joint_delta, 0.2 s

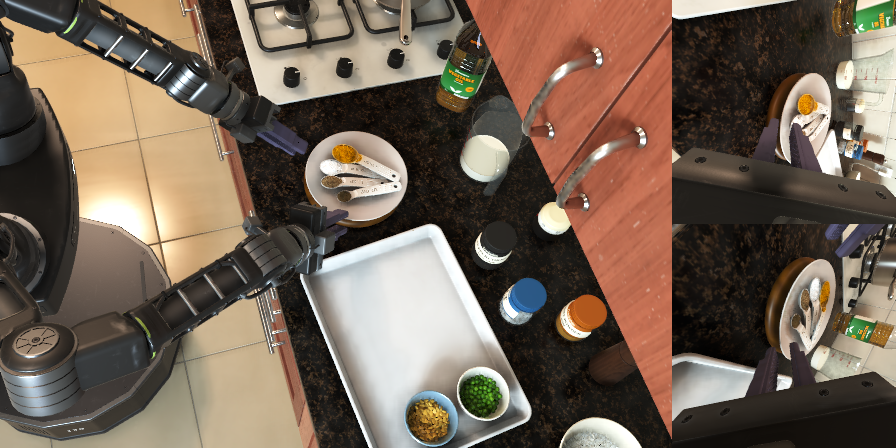R joints -120 -44 -114 106 -55 20 49, 656 -177 72, 63 47 -62, 16 71 69, 19. L joints -71 42 -55 119 129 10 139, 605 -6 71, 71 -22 -67, 55 -43 72, 19. Torso joints 558. Camera 435 -718 1242, 16 41 -90, 98 -19 9

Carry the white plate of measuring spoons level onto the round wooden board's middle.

R553511558516529531471531 L472439492527480461491531
